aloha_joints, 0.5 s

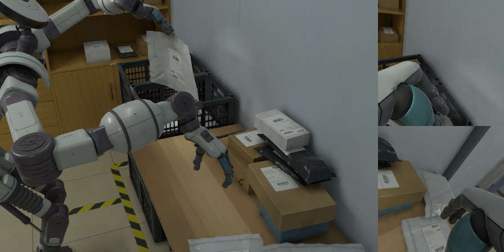R joints 81 86 -47 102 -126 85 -106, 649 -701 1025, 0 0 -100, 51 -86 0, 107, tips 21 -5 153, 29 121 155, 6 122 154. L joints 137 36 -82 115 61 -105 157, 749 63 1278, 61 -37 -70, -37 -91 16, 0, tips 16 -50 152, 29 -66 156, 6 -61 152. Torso joints 418. Camera 232 -1654 1823, 29 81 -51, 94 -34 -1
[2.389, 0.636, -1.437, 2.015, 1.066, -1.832, 2.746, 0.00, 0.016, -0.050, 0.152, 0.029, -0.066, 0.156, 0.006, -0.061, 0.152, 1.422, 1.510, -0.825, 1.776, -2.205, 1.478, -1.859, 0.90, 0.021, -0.005, 0.153, 0.029, 0.121, 0.155, 0.006, 0.122, 0.154, 0.418]

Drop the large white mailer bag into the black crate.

[2.329, 0.730, -1.444, 1.906, 0.993, -1.795, 2.866, 0.00, 0.024, -0.072, 0.143, 0.029, -0.045, 0.147, 0.006, -0.057, 0.150, 1.422, 1.510, -0.825, 1.776, -2.205, 1.478, -1.859, 0.89, 0.021, -0.006, 0.153, 0.029, 0.122, 0.154, 0.006, 0.122, 0.154, 0.418]
